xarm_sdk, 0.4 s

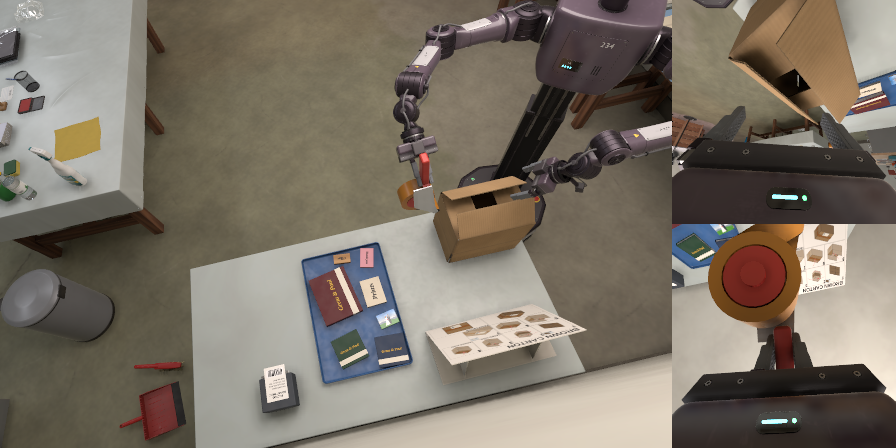R 752 -320 529, 65 57 -50, -60 79 11, 22. L 541 -47 375, -4 -57 -82, 100 -7 0, 110. Base. Camera 1377 -203 1492, -36 -28 -89, -43 90 -10
right.set_servo_cartesian([752.1, -320.1, 528.9, 168.1, 59.3, -152.8])
right.set_gripper_position(169)
left.set_servo_cartesian([540.7, -46.6, 374.5, -179.8, 35.0, 85.9])
left.set_gripper_position(847)
base.move(0.0, 0.0, 0.0)

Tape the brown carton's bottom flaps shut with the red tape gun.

right.set_servo_cartesian([762.2, -321.3, 454.8, 159.0, 54.7, -159.8])
right.set_gripper_position(0)
left.set_servo_cartesian([541.9, -49.0, 312.5, -179.8, 35.0, 85.9])
base.move(-0.1, 0.0, 0.0)
